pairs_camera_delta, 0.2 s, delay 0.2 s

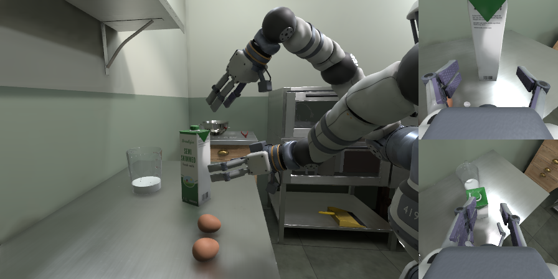R 34 -106 610, -49 58 65, 74 -13 67, 48. L 39 78 617, -80 21 57, 55 -16 82, 110. Camera 309, -1 -98 -17

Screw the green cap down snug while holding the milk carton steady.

done
